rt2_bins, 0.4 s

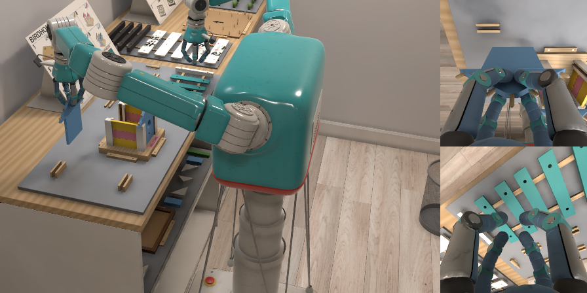R 348 -409 143, 0 0 -100, 98 21 0, 24, tips 0 -19 123, 18 0 123, 0 18 123, -18 0 123. L 556 112 224, 0 0 -100, 70 -71 0, 9, tips 0 11 122, 11 0 123, 0 -11 123, -11 0 123. Base. Camera -193 1414 1083, 19 -80 -57, -97 -26 4

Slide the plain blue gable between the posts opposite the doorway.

0 128 128 128 128 128 128 208 128 128 128 128 128 128 128 128 128 128 128 128 96 61 154 128 128 128 255 128 128 128 128 128 128 128 128 128 128 128 128 128 128 128
